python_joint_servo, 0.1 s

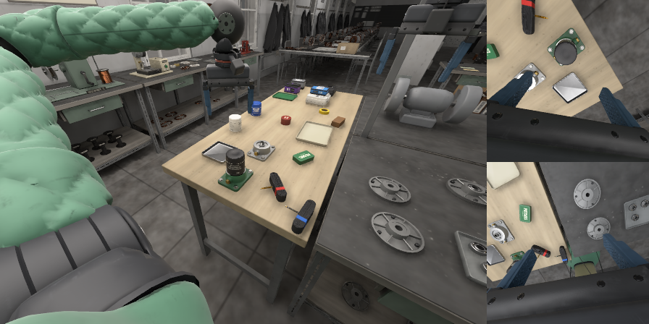R joints 101 19 -68 89 -79 115 -105, 742 39 382, 0 0 -100, 0 -100 0, 110. L joints -12 108 32 128 115 -93 -89, 521 420 265, 0 1 -100, -70 71 1, 110. Torso joints 510. Base. Camera 129 57 481, 62 49 -62, 62 -79 0
right.servo_j([1.767, 0.335, -1.185, 1.561, -1.377, 2.014, -1.836])
right.gripper.move(0.110)
left.servo_j([-0.218, 1.890, 0.561, 2.239, 2.007, -1.627, -1.559])
left.gripper.move(0.110)
torso.move(0.510)
base.move(0.000, 0.000, 0.000)

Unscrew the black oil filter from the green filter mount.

left.servo_j([-0.291, 1.874, 0.578, 2.288, 1.954, -1.578, -1.976])
